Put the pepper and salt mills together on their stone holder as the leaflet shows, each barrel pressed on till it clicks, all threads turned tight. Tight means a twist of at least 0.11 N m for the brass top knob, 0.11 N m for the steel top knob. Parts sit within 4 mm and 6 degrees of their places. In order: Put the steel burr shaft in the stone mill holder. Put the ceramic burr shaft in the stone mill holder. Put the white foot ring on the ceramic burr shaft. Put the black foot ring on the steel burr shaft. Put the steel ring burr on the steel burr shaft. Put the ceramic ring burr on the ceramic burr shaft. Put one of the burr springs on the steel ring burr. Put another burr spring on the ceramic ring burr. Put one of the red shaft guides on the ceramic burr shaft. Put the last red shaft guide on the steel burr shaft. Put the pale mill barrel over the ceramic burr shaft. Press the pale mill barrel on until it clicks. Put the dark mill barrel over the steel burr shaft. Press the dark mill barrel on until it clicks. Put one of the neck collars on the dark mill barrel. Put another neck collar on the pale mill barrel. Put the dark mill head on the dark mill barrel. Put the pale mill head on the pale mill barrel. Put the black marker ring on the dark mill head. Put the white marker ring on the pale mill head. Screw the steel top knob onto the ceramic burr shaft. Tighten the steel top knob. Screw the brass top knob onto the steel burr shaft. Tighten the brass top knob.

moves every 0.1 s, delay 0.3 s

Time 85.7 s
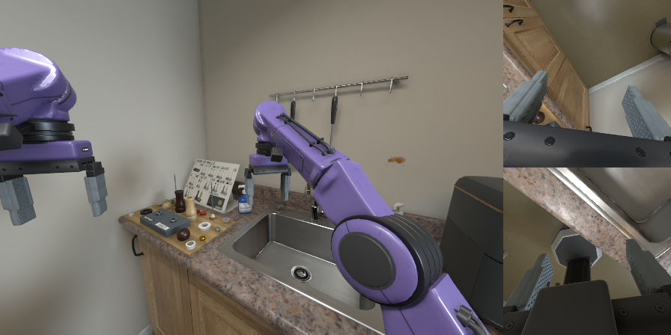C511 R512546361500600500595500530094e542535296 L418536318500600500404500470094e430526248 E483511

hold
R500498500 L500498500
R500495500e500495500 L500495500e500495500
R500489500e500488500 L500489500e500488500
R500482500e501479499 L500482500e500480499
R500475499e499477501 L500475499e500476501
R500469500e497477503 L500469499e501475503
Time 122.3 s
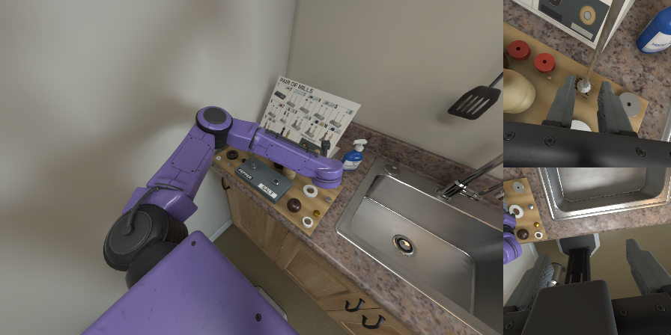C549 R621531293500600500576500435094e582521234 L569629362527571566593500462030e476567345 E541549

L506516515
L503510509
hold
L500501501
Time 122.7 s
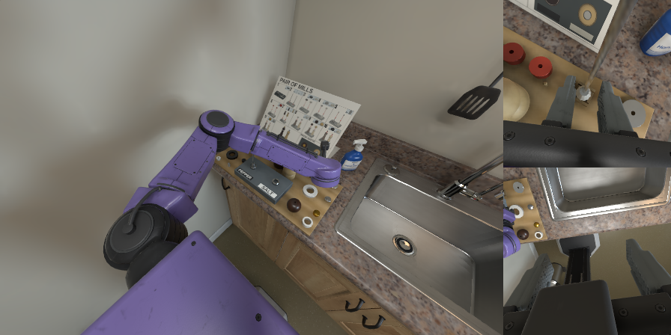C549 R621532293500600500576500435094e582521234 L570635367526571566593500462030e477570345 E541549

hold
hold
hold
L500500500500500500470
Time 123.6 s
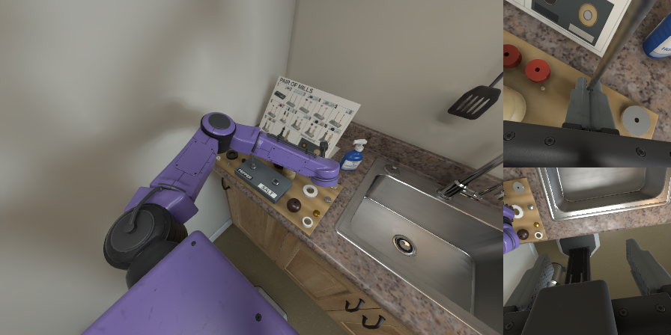C549 R621532293500600500576500435094e582521234 L571636368527571566593500462005e477571345 E541549

L487467490500502500500
L473461482
L460464477500500500500
L451471474
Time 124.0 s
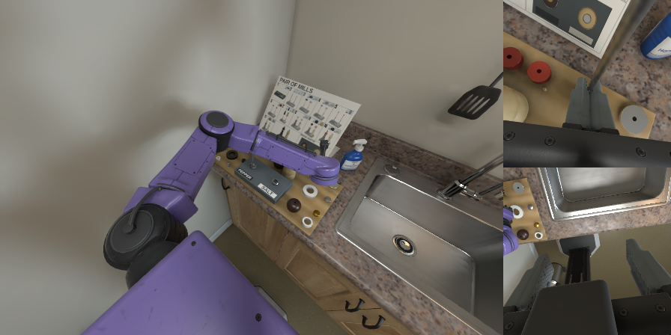C549 R621532293500600500576500435094e582521233 L569631367527571565592500461005e475568345 E541549

L445480474500498500500
L442487476
L439493482500498501500
L437498491499498501500
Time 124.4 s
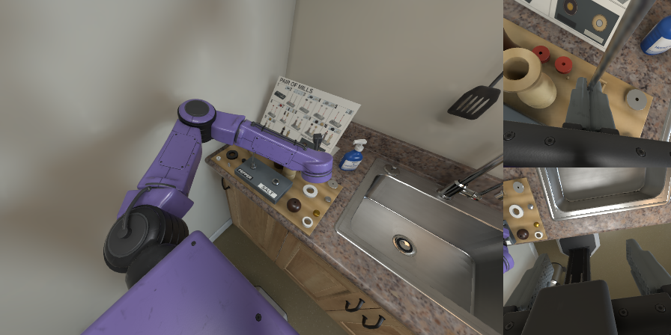C549 R621532293500600500576500435094e582521234 L556620359528570565592500461005e462561347 E541549

L441505497
L449514499
L463518499500501500500
L479513499
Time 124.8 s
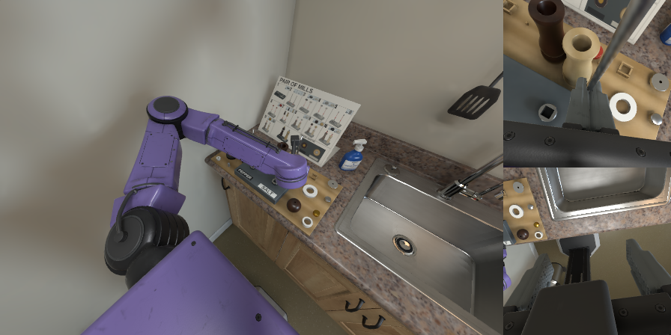C549 R621532293500600500576500435094e582521234 L536619355527571565593500462005e443561345 E541549

hold
hold
hold
hold
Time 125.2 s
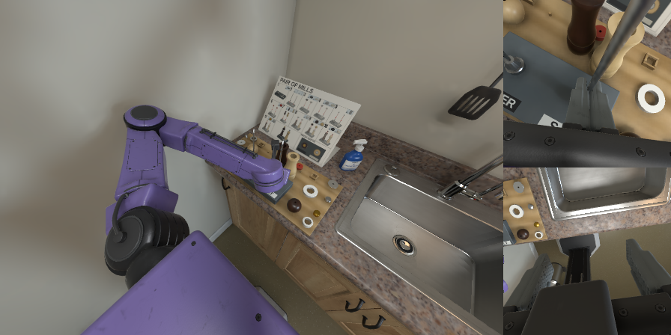C549 R621531293500600500576500435094e582521234 L526623354528571565592499462005e433565342 E541549

L500504500
L500507500
L500511499
L500511499
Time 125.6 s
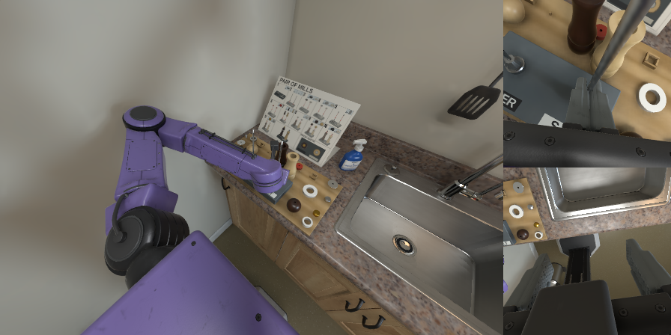C549 R621532293500600500576500435094e582521234 L526624354527571565592500462005e433565343 E541549

hold
hold
hold
L500500500
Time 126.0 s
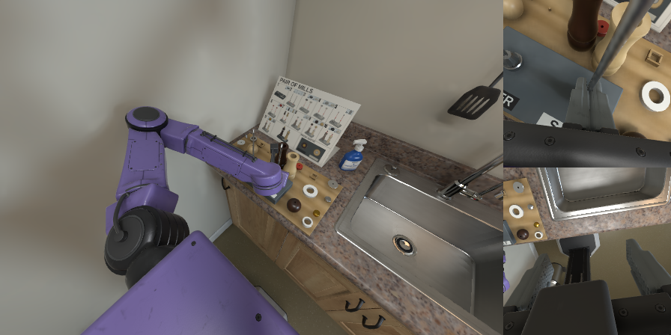C549 R621532293500600500576500435094e582521234 L526627354527571565592500462005e434566343 E541549

hold
hold
L500500500500500501525
hold
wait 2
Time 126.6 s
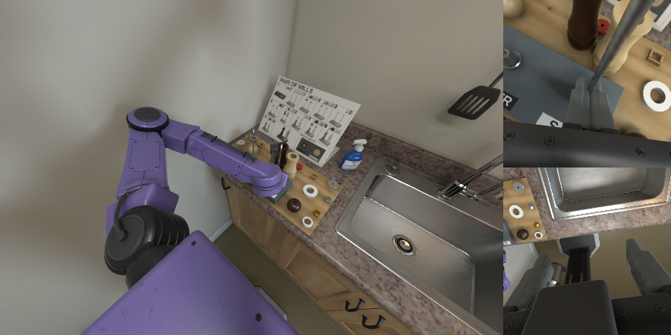C549 R621532293500600500576500435094e582521234 L526627354527571565592500462016e434566343 E541549

L501494496500497500540
L504484488500493500540
L511476476499488500516e536483508
L519475464498484500500
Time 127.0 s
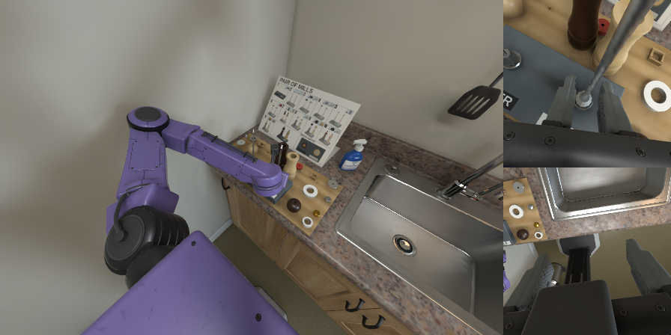C549 R621532293500600500576500435094e582521234 L526627354526571565593500462059e435565343 E541549

L530480461498481500500
L541487465499480501500
L549497476501483501500
L554510489502489500500
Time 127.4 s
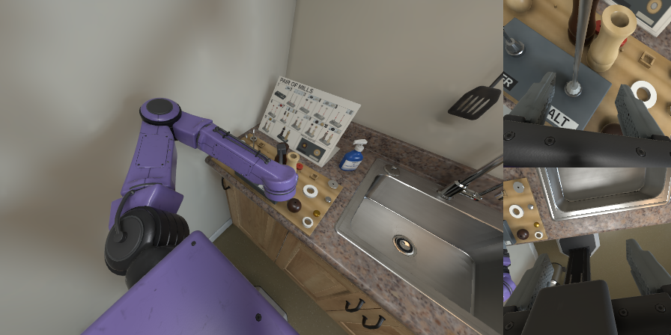C549 R621531293500600500576500435094e582521234 L531620345516572568597500477075e451559346 E541549

L553522503
L548532515502499499500
L541536523501500499500
L534536527499499500500
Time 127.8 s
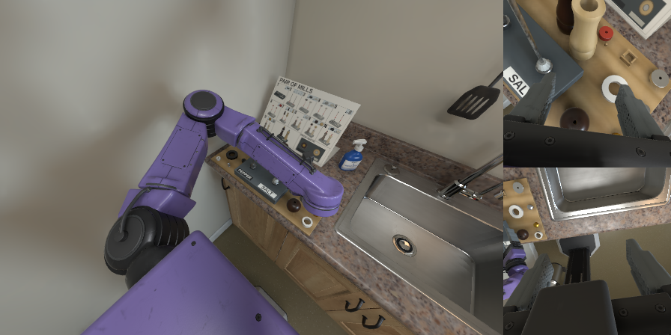C549 R621532293500600500576500435094e582521234 L548621340505571570600501493075e477557343 E541549

L525527524498498500500
L514516516498498500500
hold
hold
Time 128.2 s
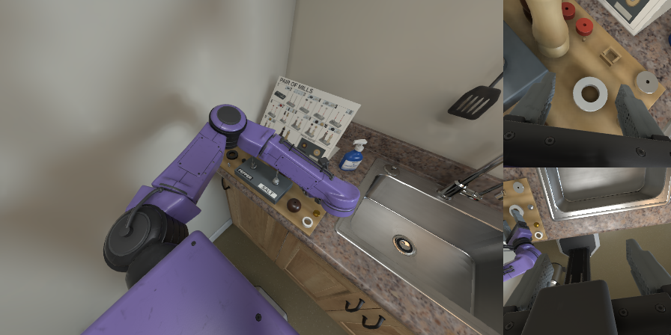C549 R621532293500600500576500435094e582521234 L560632347503571570600501495075e487566341 E541549

hold
hold
hold
hold
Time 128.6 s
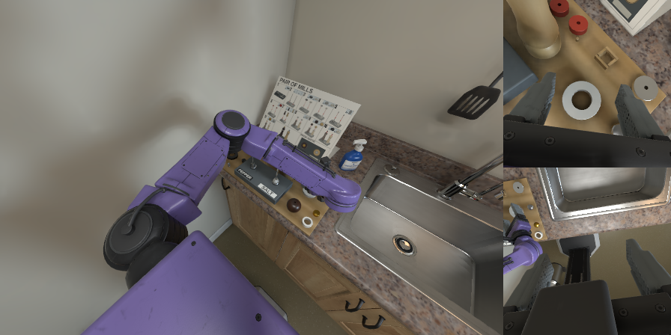C549 R621532293500600500576500435094e582521234 L562634349502572569600500496075e487567341 E541549

L500510500
L499518500
L499525500
L499524500
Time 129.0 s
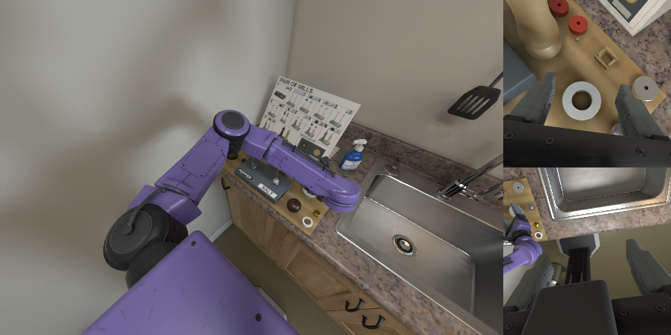C549 R621532293500600500576500435094e582521234 L562634349503572569600500496075e487567341 E541549

L500521500
L500515500
L500509499
hold
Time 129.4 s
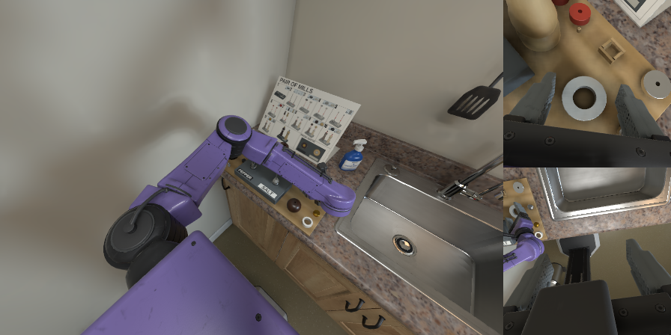C549 R621532293500600500576500435094e582521234 L562642349502572569600500496075e488572341 E541549

hold
L500500500
hold
hold
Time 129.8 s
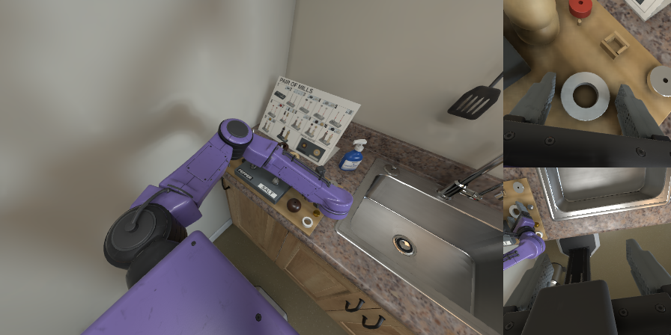C549 R621532293500600500576500435094e582521234 L562645349503572569600500496075e489573341 E541549

L500500500500500500460
L500500500500500500460
L500500500500500500460
L500500500500500500490
L500491499500501500490
L500476499500501499490
L499458498
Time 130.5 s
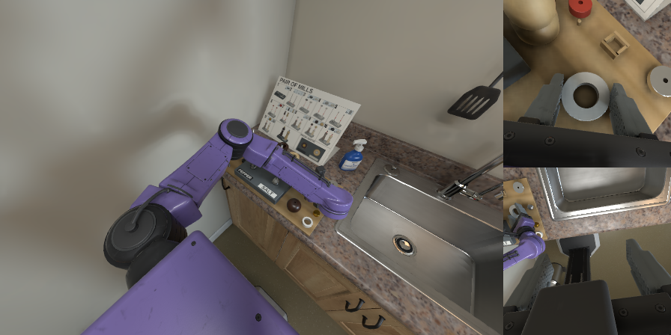C549 R621532293500600500576500435094e582521234 L562645349503572569600500496058e489573341 E541549

L496445497500501500500
L491438496500501500500
L485436495
L479437495
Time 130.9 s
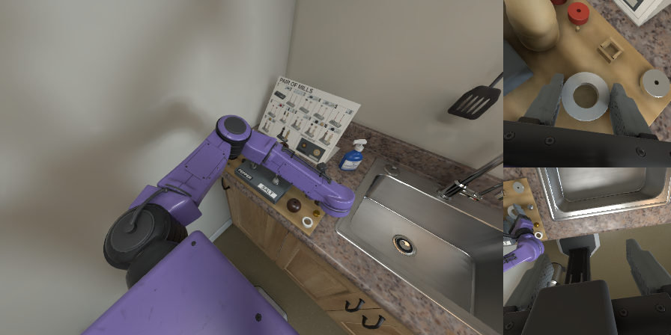C549 R621532293500600500576500435094e582521234 L562636348504572569600499495058e486567342 E541549

L473439495
L468440496
L466441497
L464442501500499501500
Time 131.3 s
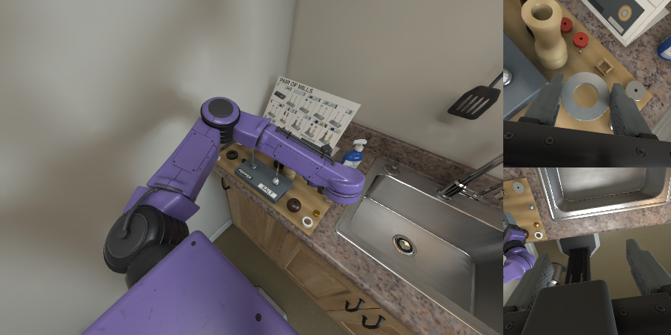C549 R621532293500600500576500435094e582521234 L557616347505572569600499494058e478555342 E541549

L464443504
L460447510500498501500
L456453515
L455468520500498500500
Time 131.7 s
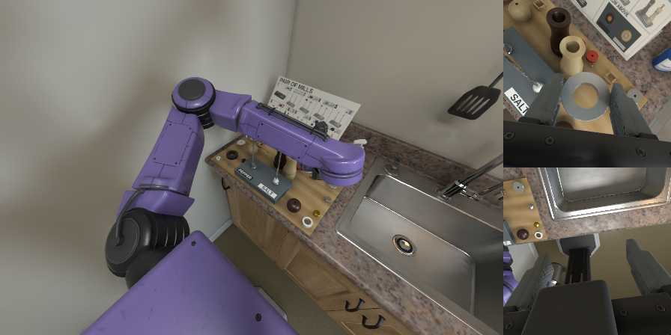C549 R621532293500600500576500435094e582521234 L546596346505572569600499494058e465545341 E541549

L458488521
L468502518
L481506511
hold
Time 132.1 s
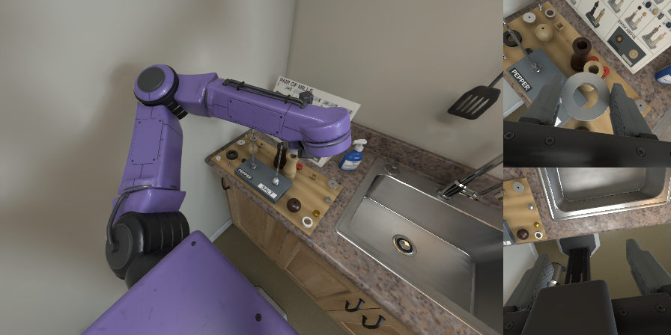C549 R621532293500600500576500435094e582521234 L532582351504572569600500495058e448542340 E541549

hold
hold
L500500500
hold
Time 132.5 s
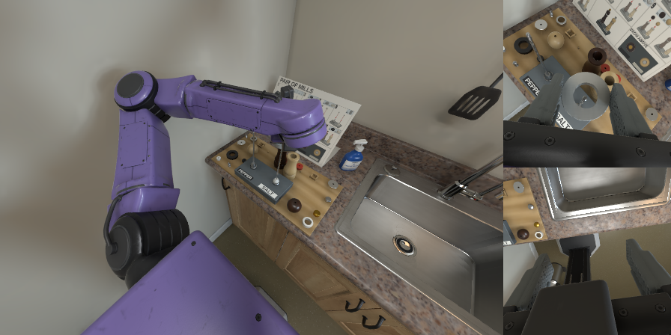C549 R621532293500600500576500435094e582521233 L526583355503572569600500495058e443544339 E541549

hold
L499501501
hold
hold
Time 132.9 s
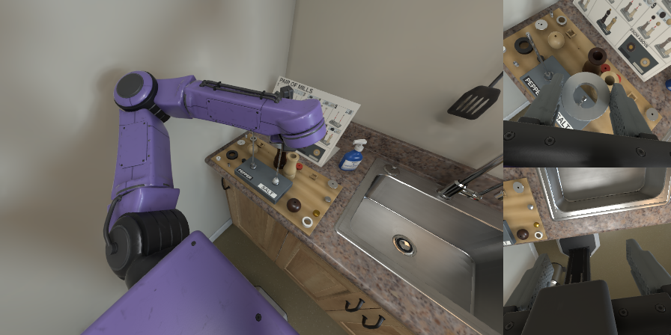C549 R621532293500600500576500435094e582521234 L526583355503572569600500496058e443544340 E541549

hold
hold
L500510500
L500522500
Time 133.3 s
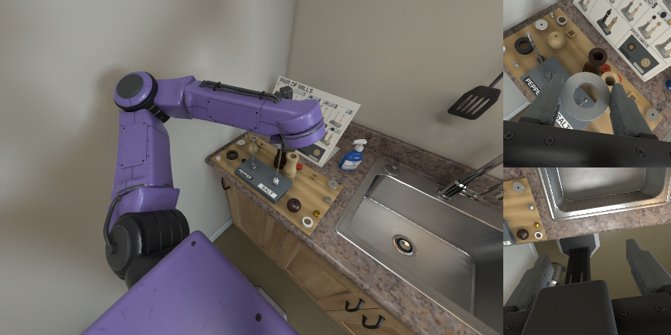C549 R621532293500600500576500435094e582521234 L525584355503572569600500496058e443545340 E541549

L500540500
L501552500e505523510
L500562500e507527511
L500566499e510528510
L500567499e511527509
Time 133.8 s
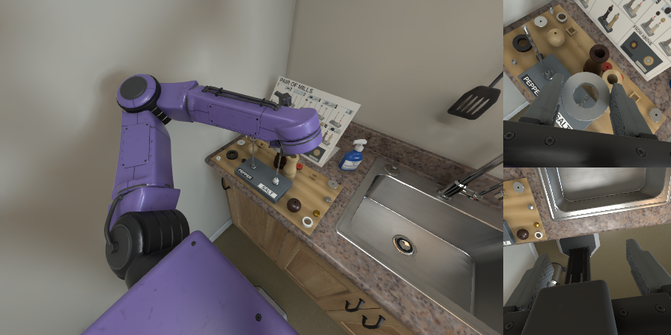C549 R621532293500600500576500435094e582521234 L525592355503572569600500496058e444549342 E541549

L500566499e512527508
L500562499e512526507
L500556499e511525506
L499543499
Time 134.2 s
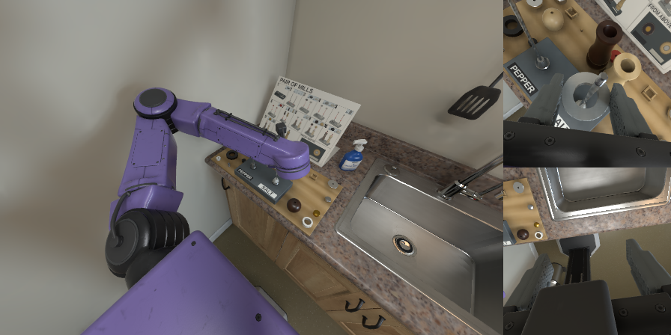C549 R621531293500600500576500435094e582521234 L526613355503572569600500496058e447557345 E541549

L499530499
L500521499
L500516500
L500511500
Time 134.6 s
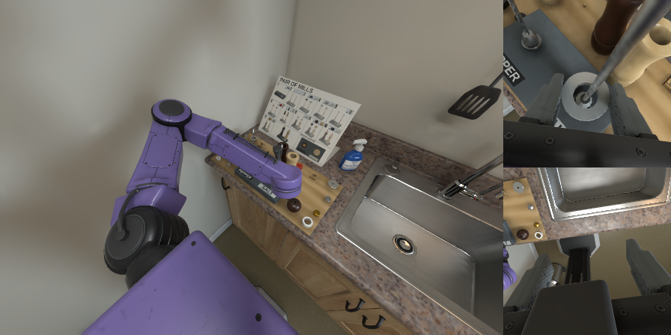C549 R621531293500600500576500435094e582521234 L525631355503572569600500496058e450564346 E541549

hold
hold
hold
L499501501500500500516
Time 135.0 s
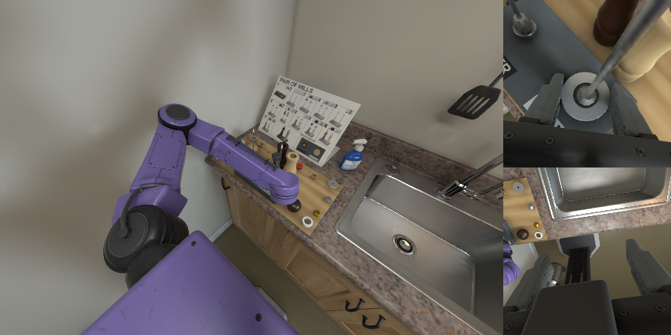C549 R621531293500600500576500435094e582521234 L525636355503572569600500495058e451566347 E541549

hold
hold
hold
L500490500
